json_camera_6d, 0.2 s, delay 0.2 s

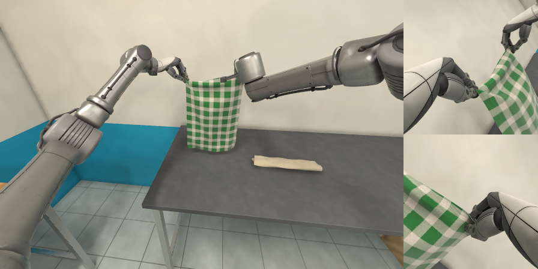R 171 -244 726, 20 31 93, -4 -95 32, 0, tips 18 49 132, 25 60 135, 7 58 134, -11 55 131. L -83 -257 752, 48 45 75, -57 81 -12, 0, tips 18 -50 134, 26 -60 137, 6 -53 135, -12 -52 131. Base. Head 6 30. Camera 1414, 0 -86 -51
{"right": {"position": [0.171, -0.244, 0.726], "rotation": [-0.979, 0.098, 0.180, -0.036, -0.946, 0.321], "gripper": 0.000, "thumb": [0.018, 0.049, 0.132], "index": [0.025, 0.060, 0.135], "middle": [0.007, 0.058, 0.134], "ring": [-0.011, 0.055, 0.131]}, "left": {"position": [-0.083, -0.257, 0.752], "rotation": [0.664, 0.371, -0.649, -0.570, 0.813, -0.118], "gripper": 0.000, "thumb": [0.018, -0.050, 0.134], "index": [0.026, -0.060, 0.137], "middle": [0.006, -0.053, 0.135], "ring": [-0.012, -0.052, 0.131]}, "base": [0.000, 0.000, 0.000], "head": [0.105, 0.524]}

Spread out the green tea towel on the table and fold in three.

{"right": {"position": [0.170, -0.236, 0.734], "rotation": [-0.979, 0.097, 0.181, -0.036, -0.949, 0.314], "gripper": 0.000, "thumb": [0.020, 0.070, 0.122], "index": [0.022, 0.044, 0.128], "middle": [0.006, 0.052, 0.131], "ring": [-0.011, 0.055, 0.132]}, "left": {"position": [-0.083, -0.249, 0.760], "rotation": [0.668, 0.374, -0.643, -0.567, 0.815, -0.116], "gripper": 0.000, "thumb": [0.020, -0.062, 0.130], "index": [0.023, -0.047, 0.133], "middle": [0.006, -0.051, 0.134], "ring": [-0.012, -0.052, 0.131]}, "base": [0.000, 0.000, 0.000], "head": [0.104, 0.525]}
